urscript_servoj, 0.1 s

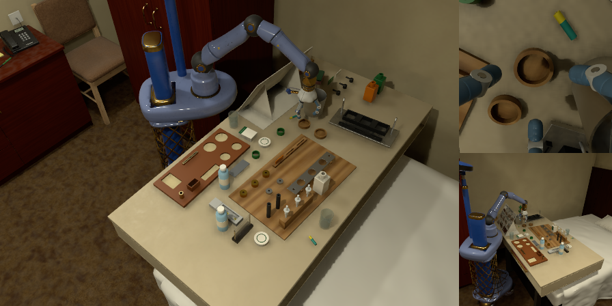R joints 12 45 -25 81 21 59 -81, 539 -250 960, -1 1 -100, 77 64 0, 76, tips 0 -46 146, 40 23 146, -40 23 146. Torso joints 576. Base. Camera 72 -1705 2332, 4 67 -74, 99 -11 -5
servoj([0.2061, 0.7838, -0.4388, 1.4199, 0.3617, 1.0302, -1.4136])
rq_move(119)
set_thumb([0.000, -0.046, 0.146])
set_index([0.040, 0.023, 0.146])
set_middle([-0.040, 0.023, 0.146])
set_torso([0.576])
set_base([0.000, 0.000, 0.0000])

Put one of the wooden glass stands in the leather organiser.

servoj([0.2058, 0.7842, -0.4381, 1.4229, 0.3621, 1.0259, -1.4139])
set_thumb([0.000, -0.046, 0.147])
set_index([0.039, 0.023, 0.146])
set_middle([-0.039, 0.023, 0.146])
set_base([0.000, 0.000, 0.0001])
